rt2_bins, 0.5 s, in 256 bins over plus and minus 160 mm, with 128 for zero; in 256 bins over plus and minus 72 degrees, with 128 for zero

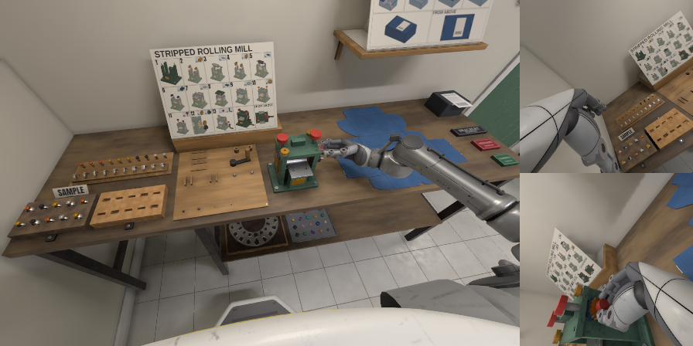R 571 -298 118, -1 100 3, 94 2 -34, 17, tips 16 34 134, 26 68 136, 7 67 135, -11 47 60. L 435 515 446, 0 0 -100, -100 0 0, 104, tips 9 10 133, 25 -112 135, 6 -113 135, -11 -113 131. Base. Head -9 51. Camera 128 -12 600, 61 -10 -78, -16 -99 0

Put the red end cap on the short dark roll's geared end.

0 128 128 128 128 128 128 194 127 116 131 129 137 130 128 136 129 128 128 128 128 128 128 128 128 128 0 128 128 128 128 128 128 128 128 128 128 128 128 128 128 128 128 128
